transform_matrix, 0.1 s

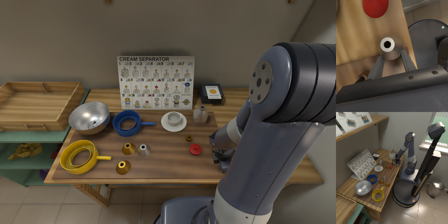R 292 -97 28, 0 -32 -95, -100 0 0, 44. Base. Head 0 48. Camera 19 154 680, 67 0 -74, 0 -100 0
matrix: 0.002 -1.000 -0.001 0.292 -0.948 -0.001 -0.318 -0.097 0.318 0.001 -0.948 0.028; gripper: 0.044
base: 0.000 0.000 0.000
head: 0.003 0.837

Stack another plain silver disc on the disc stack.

matrix: 0.001 -1.000 -0.001 0.291 -0.948 -0.001 -0.317 -0.097 0.317 0.001 -0.948 0.028; gripper: 0.074
head: 0.004 0.837
